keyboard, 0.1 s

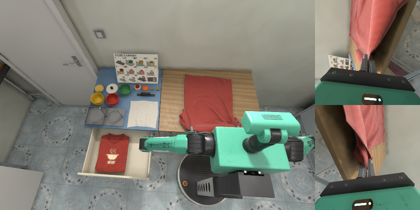R 621 1400 478, 4 44 90, 3 -90 44, 4. L 228 1401 482, 5 43 90, -3 90 -43, 3. Base. Camera 1625, -4 89 45, 100 5 0

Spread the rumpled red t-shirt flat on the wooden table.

R> f3 s4 x4 L> f3 s4 x3
